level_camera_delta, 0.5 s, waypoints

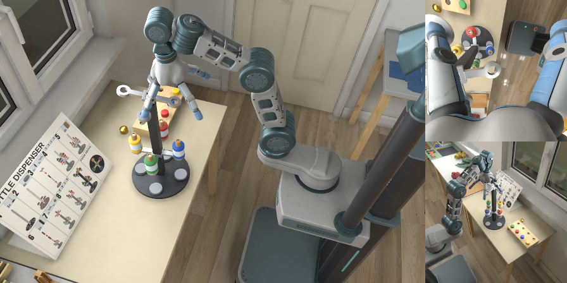R -94 839 833, 11 99 0, 61 -7 -79, 160, tips 0 -117 144, 120 0 140, 0 121 140, -113 0 147. Base. Camera 1281, 2 78 62, 100 -2 0

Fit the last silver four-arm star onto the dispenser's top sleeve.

R500508499500500501500t500488485i501500499m500500500r480500476 B500500500
